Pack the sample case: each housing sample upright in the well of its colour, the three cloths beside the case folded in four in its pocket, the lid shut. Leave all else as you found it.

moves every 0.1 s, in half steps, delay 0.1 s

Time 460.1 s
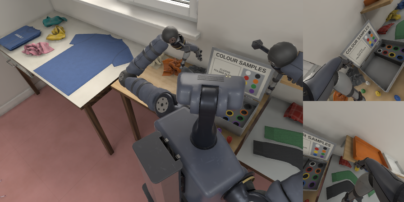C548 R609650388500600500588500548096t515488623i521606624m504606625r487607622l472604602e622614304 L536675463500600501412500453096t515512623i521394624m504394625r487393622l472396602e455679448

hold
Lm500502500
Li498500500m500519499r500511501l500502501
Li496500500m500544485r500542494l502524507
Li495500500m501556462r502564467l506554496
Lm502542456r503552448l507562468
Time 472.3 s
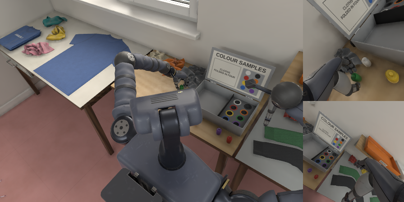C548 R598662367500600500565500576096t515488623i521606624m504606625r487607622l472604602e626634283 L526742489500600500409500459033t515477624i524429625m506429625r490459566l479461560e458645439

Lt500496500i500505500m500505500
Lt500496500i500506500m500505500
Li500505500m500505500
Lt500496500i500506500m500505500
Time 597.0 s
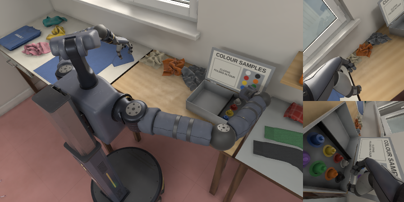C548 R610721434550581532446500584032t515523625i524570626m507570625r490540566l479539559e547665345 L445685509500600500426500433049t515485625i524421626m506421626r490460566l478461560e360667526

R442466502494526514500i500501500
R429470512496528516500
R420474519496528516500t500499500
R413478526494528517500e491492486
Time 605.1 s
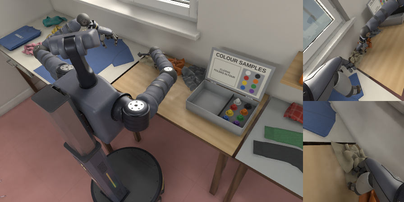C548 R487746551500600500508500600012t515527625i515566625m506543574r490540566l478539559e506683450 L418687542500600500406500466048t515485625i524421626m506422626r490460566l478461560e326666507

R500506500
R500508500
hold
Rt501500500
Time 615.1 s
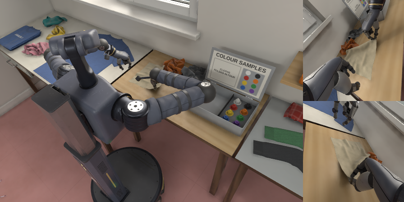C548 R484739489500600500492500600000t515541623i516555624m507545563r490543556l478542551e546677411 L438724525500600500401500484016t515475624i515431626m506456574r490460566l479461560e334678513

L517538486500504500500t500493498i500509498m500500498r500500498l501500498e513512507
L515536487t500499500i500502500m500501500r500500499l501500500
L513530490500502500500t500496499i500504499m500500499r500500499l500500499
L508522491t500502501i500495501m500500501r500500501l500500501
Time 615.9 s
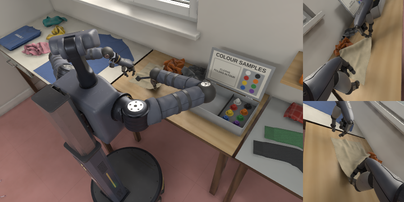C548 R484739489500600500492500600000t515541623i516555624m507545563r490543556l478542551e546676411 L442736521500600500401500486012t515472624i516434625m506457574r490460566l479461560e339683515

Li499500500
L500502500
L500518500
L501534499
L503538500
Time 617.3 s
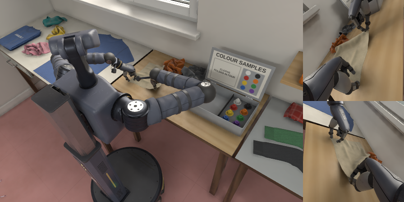C548 R484739489500600500492500600000t515541623i516555624m507545563r490543556l478542551e546676411 L443747521500600500401500486012t515473624i515435625m506457574r490460566l479461560e340686514

Lt501484495i502515495l501500497
Lt502486496i502513496m500500497r500500497
Lt501493498i501506498m500500497r500500497l501499497
L500500500t500498500i500502500m500500497
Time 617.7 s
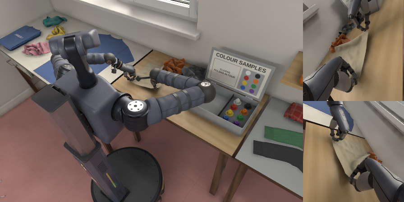C548 R484739489500600500492500600000t515541623i516555624m507545563r490543556l478542551e546676411 L443747521500600500401500486000t516459621i517448622m506457570r490460562l479461556e340687514

Lt501494498i501505498m500500497r500500497
Lt500496499i500504499m500500497r500500497l500500498
Lt501494498i501505498m500500497l500500498
Lt501495499i501505499m500500497r500499497l500500498
Lt501487495i502512495l500499499
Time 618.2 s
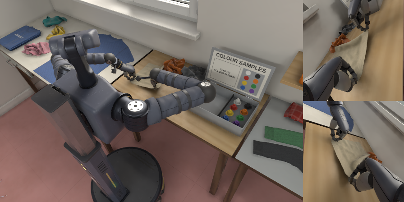C548 R484739489500600500492500600000t515541623i516555624m507545563r490543556l478542551e546676411 L443747521500600500401500486000t516459621i517448622m506456566r491460559l479460553e340687514

Lt502483493i503517492m500499498l500499499
Lt502481492i503518491r499499499
Ll500499499
Lt503481492i503519491m500499499r499499499
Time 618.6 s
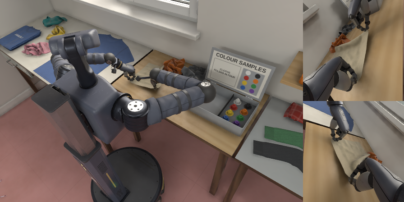C548 R484739489500600500492500600000t515541623i516555624m507545563r490543556l478542551e546676411 L443747521500600500401500486000t515457621i518449623m507455564r490459557l479459552e340687514

Lr500498499
Lt504481491i503520490
Lt504480491
hold
Lt504479491
L499500501i504520490
L499496501t504479490
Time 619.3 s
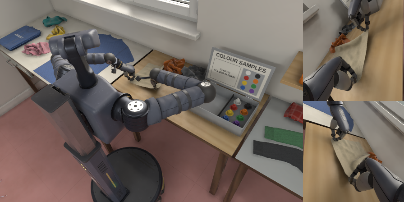C548 R484739489500600500492500600000t515541623i516555624m507545563r490543556l478542551e546676411 L443747521500600500401500486000t514457622i517449623m507455563r490457556l478458551e340687514

L500490500i504521489
L501482499t504479490
L500478500
L501476501t502503502i499497502m500502511r500503510l501503509
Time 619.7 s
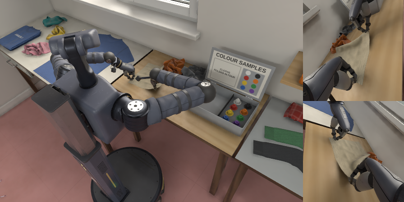C548 R484739489500600500492500600000t515541623i516555624m507545563r490543556l478542551e546676411 L443745521500600500401500486000t513457622i517449624m507455563r490457556l478458551e340686514

L501478501t502501502i499499502
L500480500i499500501
L499482499t501496499i500505498l500500502
L500486500t502484494i503516493m500500498r500500498l500499498
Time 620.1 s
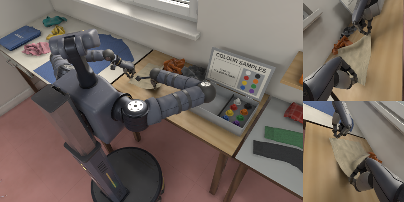C548 R484739489500600500492500600000t515541623i516555624m507545563r490543556l478542551e546676411 L443740521500600500401500486000t514459624i516447625m507457574r490460566l479461560e339684515

L500492500t502487495i502513495m500500497r500500497l501500497
Lt501497499i500503499m500500497r500500497l501499497
Lm500500497r500500497l501500497
Lt501499499i500502499
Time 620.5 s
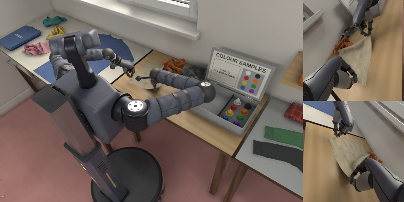C548 R484739489500600500492500600000t515541623i516555624m507545563r490543556l478542551e546676411 L443739521500600500401500486000t514459624i517448625m507456570r490460562l479461556e339684515

L500500500500496500500t501504500i500496500m500500501r500500501l500500501
L500502497500494500500t501512501i499488501m500500504r500499503l500500502
L503510491t501515501i499485501m500500505r500500504
L503518489t500512500m500500502r500500502l500500502
L501526493i499494500m500500501r500500502
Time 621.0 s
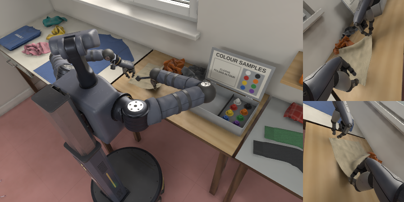C548 R484739489500600500492500600000t515541623i516555624m507545563r490543556l478542551e546676411 L443740521500600500401500484006t515468625i516438626m507457573r490459564l479461557e339684514

L500530497t500502500l500500502
L500526500
L500520500
L500516500
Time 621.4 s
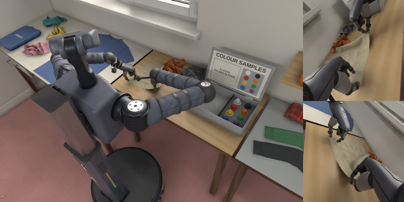C548 R484739489500600500492500600000t515541623i516555624m507545563r490543556l478542551e546676411 L443745520500600500401500484015t515475624i515432626m507457574r490460566l479461559e340686514

L501510499t500499500
L499510499i500500499
hold
Li500499500
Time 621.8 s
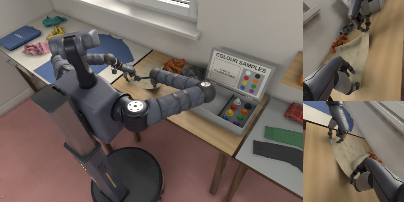C548 R484739489500600500492500600000t515541623i516555624m507545563r490543556l478542551e546676411 L443747520500600500401500484015t515474624i515433625m507457574r490459566l479461560e340687514

hold
Lt500497499i500501500
Lt501492498i501505499m500500499r500500498l500500499
Lt502486496i502511497m500500497r500500497l500500497
Lt502480494i503519494l501500497
Lt502481493i503519493m500500497r500500497
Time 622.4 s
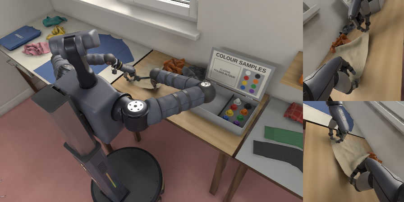C548 R484739489500600500492500600000t515541623i516555624m507545563r490543556l478542551e546676411 L443747520500600500401500484002t516465622i516440623m507457572r490460564l478461558e340687514

Lt501489497i502511497m500500497r500500497l501499498
Lt501493498i501506498m500500497l501500498
Lt500494499i500505499m500500497r500500497l500500498
Lt500496499i500504499m500500497l500500498
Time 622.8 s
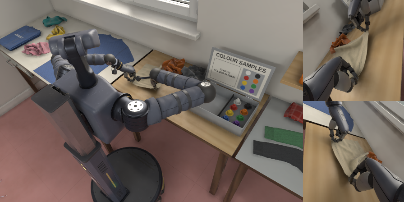C548 R484739489500600500492500600000t515541623i516555624m507545563r490543556l478542551e546676411 L443747520500600500401500484000t516459621i518445622m507456568r490460561l479460555e340687514

Lt500497500i500503500m500500497r500500497l500500498
Lm500500497l500499498
Lm500500497r499499498l500499498
Lt500495499i500504499m500499498
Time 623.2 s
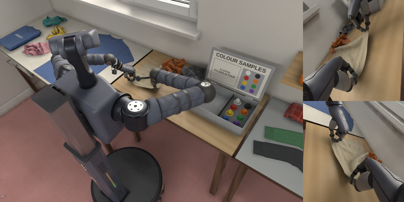C548 R484739489500600500492500600000t515541623i516555624m507545563r490543556l478542551e546676411 L443747520500600500401500484000t516460622i517446623m507456564r490460558l479460552e340687514

Lt502487495i502511495m500499500r499498499l500499499
Lt502480491i503518491m500499500
Li503517492
Lr500499499
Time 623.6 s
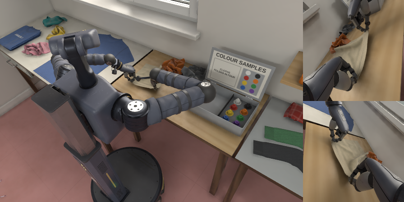C548 R484739489500600500492500600000t515541623i516555624m507545563r490543556l478542551e546676411 L443747520500600500401500484000t515456621i518448622m507455564r490458557l478459551e340687514

Lt503482492i502517492m500500499
Li503518492
Li503518491
L499502501t504481491
L499498501t504480491i504518491
L499492501
L500488500
